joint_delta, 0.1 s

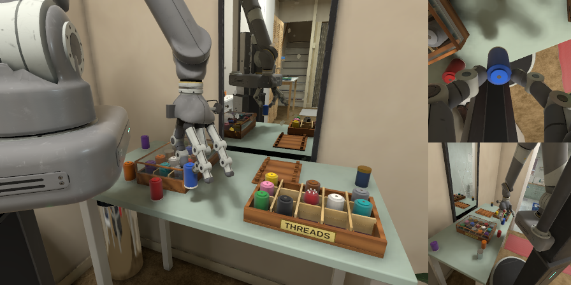R joints -88 25 -54 143 27 38 57, 297 176 127, -6 -8 -100, 44 -90 4, 30, tips 0 -29 175, 30 114 165, 0 25 178, -30 113 166. Torso joints 787. Base. Camera 222 -392 375, 23 92 -32, 97 -24 -1

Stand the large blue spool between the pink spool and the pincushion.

R518495454456428570506485t500513496i500492505m500480493r500492505 B500500500
